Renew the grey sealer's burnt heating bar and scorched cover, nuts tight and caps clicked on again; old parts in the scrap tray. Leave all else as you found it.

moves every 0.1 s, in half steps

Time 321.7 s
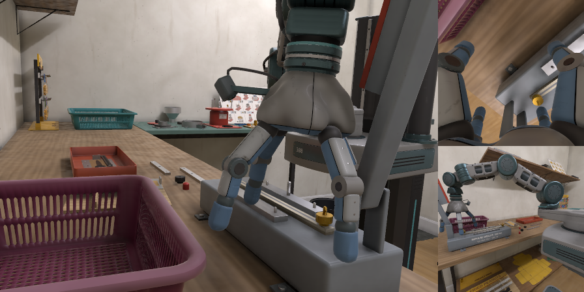C509 R519535351492600497591509540157t500411657i588500658m500588658r412500658e536456423

R461496533
R467500500
R484504477
R497500473
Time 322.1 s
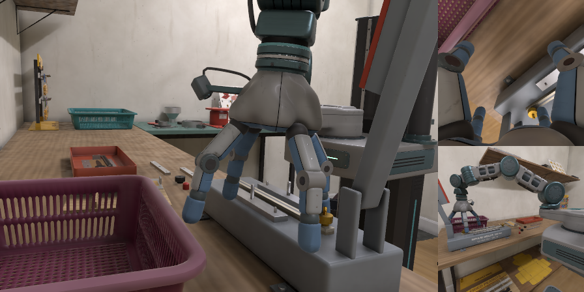C509 R512535354492600497591508541158t500411657i588500658m500589657r412500658e532456425

R504498470
R510498461
R512496460m500491503
R514498470m500485506
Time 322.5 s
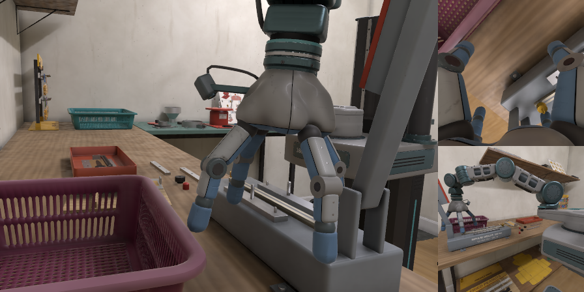C509 R514535348492600497590508542160t500411657i588500658m500598654r412500658e534459419

R522500500m500485505
R532500526m500492503
R511498549m500501500
R482500553
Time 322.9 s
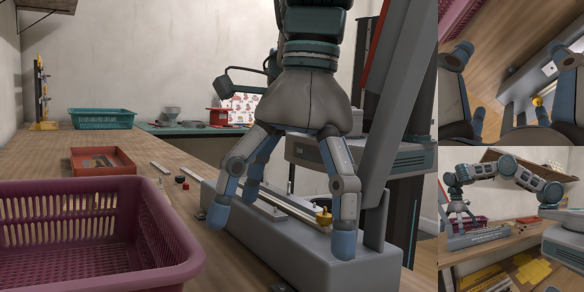C509 R519535350492600496591509541154t500411657i588500658m500584659r412500658e536456424

R463500532e476496528
R465500499m500502499
R482500478
R497502473
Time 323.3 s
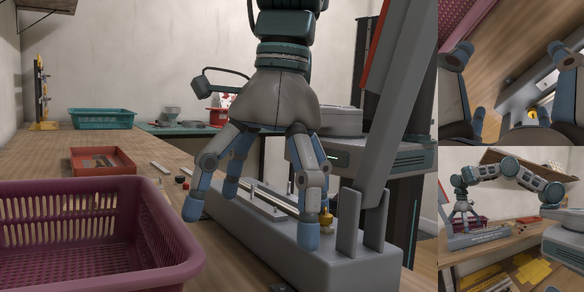C509 R512535354492600497591508540158t500411657i588500658m500589658r412500658e532457425

R506498469
R511498461
R516498458m500492503
R514500470m500486505
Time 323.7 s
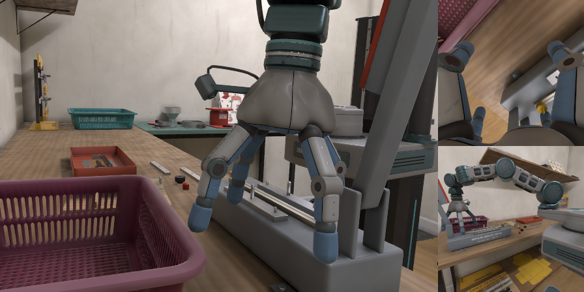C509 R515535348492600497590508542160t500411657i588500658m500597654r412500658e534459419

R520500500m500486505
R530498526m500493503
R511498547m500500501
R482500553m500503499
